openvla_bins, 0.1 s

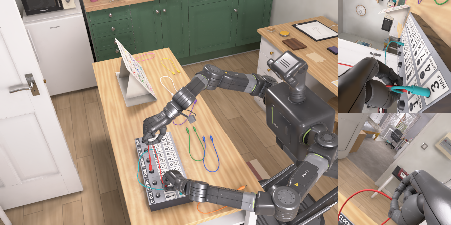R -71 126 1278, -24 84 48, -85 6 -53, 0, tips 17 40 107, 19 51 108, 7 45 63, -11 43 56, -22 42 51. L -15 317 1400, -57 55 61, 26 82 -51, 0, tips 13 -39 124, 26 -57 127, 6 -49 124, -10 -43 56, -22 -42 51. Base. Camera 1213, -6 -77 -63

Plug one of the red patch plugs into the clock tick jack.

128 128 128 128 128 128 1 128 128 128 128 128 128 128 128 128 128 128 128 128 128 128 128 128 128 128 128 128 0 128 128 128 128 128 128 128 128 128 128 128 128 128 128 128 128 128 128
